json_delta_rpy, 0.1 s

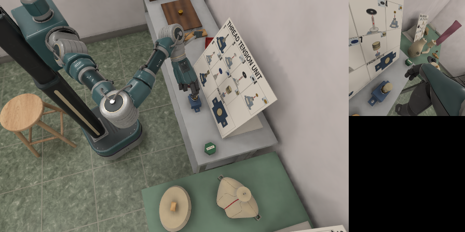R 388 -478 950, 0 0 -100, -12 -99 1, 70, tips 15 4 124, 24 89 125, 6 89 125, -10 40 66, -22 39 59. Base. Camera 82 -878 1690, 22 39 -89, 82 -57 -5

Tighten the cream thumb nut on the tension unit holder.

{"arm": {"position": {"x": -1.2, "y": 0.0, "z": 2.0}, "rotation": {"roll": 0.0, "pitch": 0.0, "yaw": 1.5}}}
